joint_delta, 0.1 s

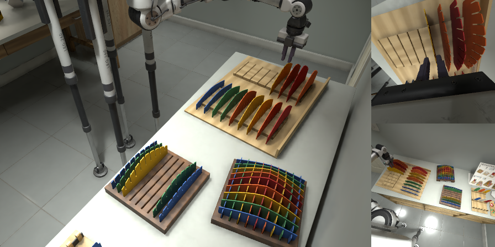R joints -67 97 93 78 82 89 86, 773 286 967, 0 0 -100, 99 -11 0, 18. Torso joints 668. Base. Camera 965 -888 1631, -37 62 -69, 85 52 1

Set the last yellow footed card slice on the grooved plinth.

R500499502502503497498500 B500500500
